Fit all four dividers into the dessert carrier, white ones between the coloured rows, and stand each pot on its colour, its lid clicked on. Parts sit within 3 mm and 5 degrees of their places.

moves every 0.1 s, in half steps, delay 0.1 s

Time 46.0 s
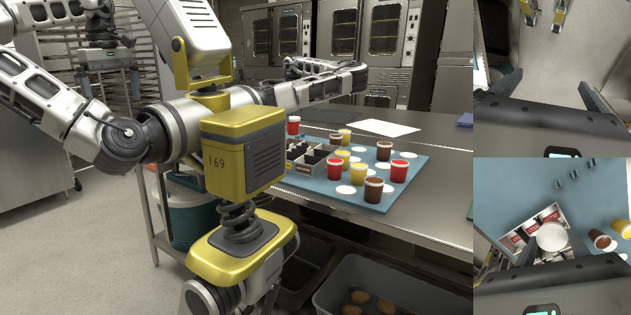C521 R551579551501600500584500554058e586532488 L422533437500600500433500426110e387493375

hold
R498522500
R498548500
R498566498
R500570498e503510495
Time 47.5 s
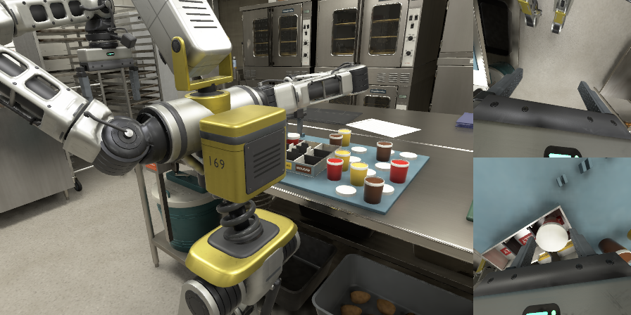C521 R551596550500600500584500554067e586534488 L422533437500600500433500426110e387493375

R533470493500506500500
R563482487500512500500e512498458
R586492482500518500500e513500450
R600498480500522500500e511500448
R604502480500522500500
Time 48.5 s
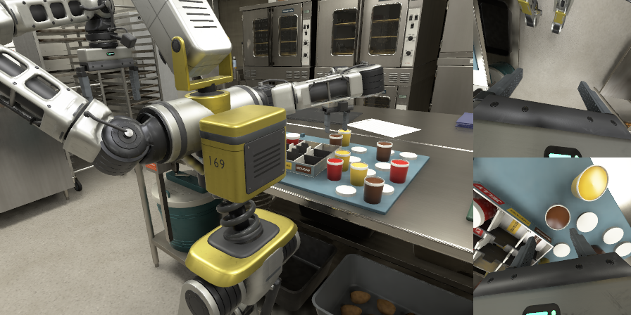C521 R595591541500600500597500524067e589533470 L422533437500600500433500426110e387493375

R604500480500522500500e500504498
R604500480500522498500e499504508
R605500482500522498500e499508522
R603500482500522498500e499512534
R595500483500520498500
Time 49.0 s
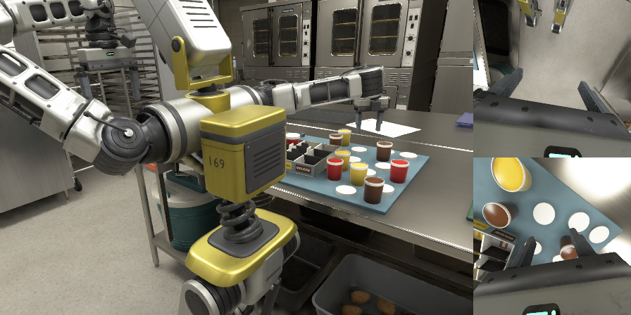C521 R625591535499600500600501503067e589535472 L421533437500600500433500426110e387493375

R581504485500514498500
R551516491500508498500
R522526499
R506518501
hold
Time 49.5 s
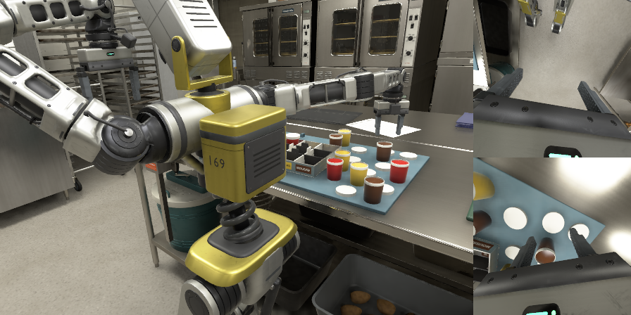C521 R639595532499600500600501494067e588538482 L422533437500600500433500426110e387493375

hold
hold
R502520502
R504542501
R503562504
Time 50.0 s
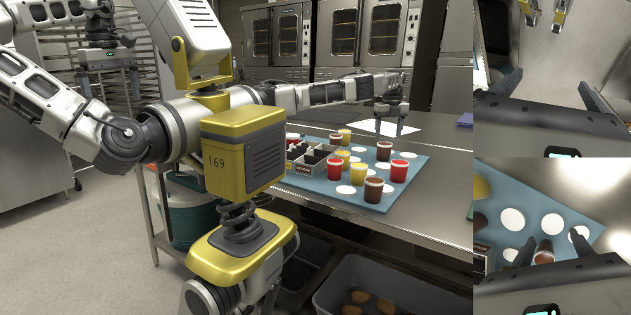C521 R640598532500600500600500494067e588539482 L421533437500600500433500426110e387493375

R502572502
R500560500
R500540500
R500522500
hold
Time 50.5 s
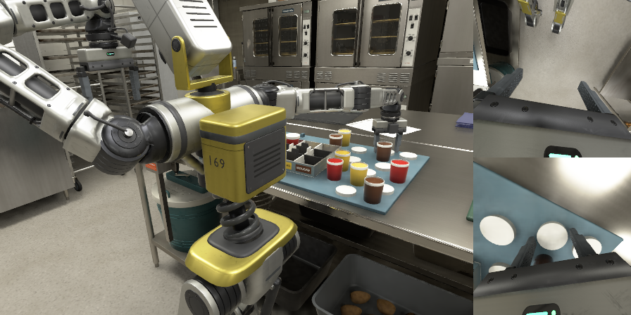C521 R640613533500600500600500494067e588548484 L422533437500600500433500426110e387493375

hold
R500500500500500500460
R500500500500500500460
R500500500500500500460
R500500500500500500490
R500496500500500500490
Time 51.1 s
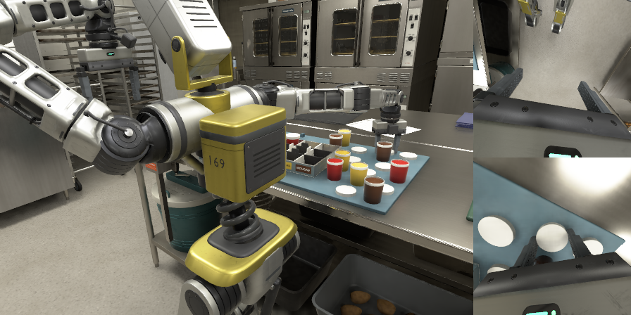C521 R640613533500600500600500494058e588548485 L422533437500600500433500426110e387493375

R500474500500500500490
R498448502
R487424510
R475412524
R456422544e494462503
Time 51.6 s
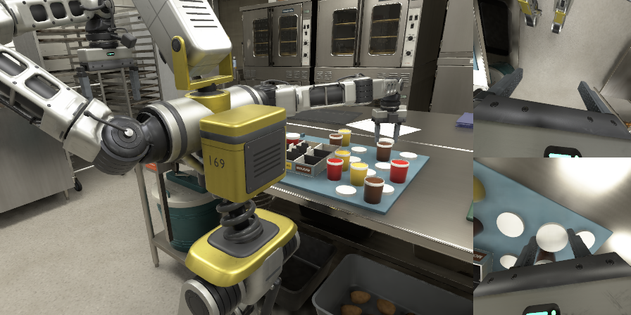C521 R638600534500600500600500494058e588542483 L422533437500600500433500426110e387493375

R438442561e494476517
R427468570
R423488575
R422498577
R425504575
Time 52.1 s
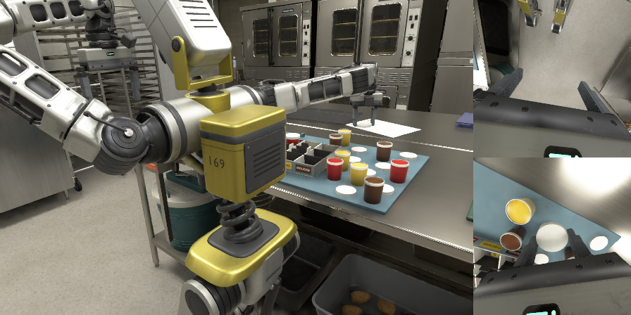C521 R620589552500600500600500494058e586535488 L422533437500600500433500426110e387493375

R439510559
R459512540
R480508519
R495502505
hold
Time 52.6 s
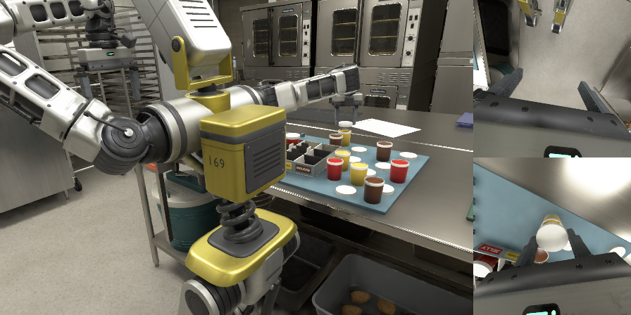C521 R609591564500600500600500494058e583535497 L422533437500600500433500426110e387493375

hold
R500518502
R501536504
R500538502
R500530500
R500524500e500512498
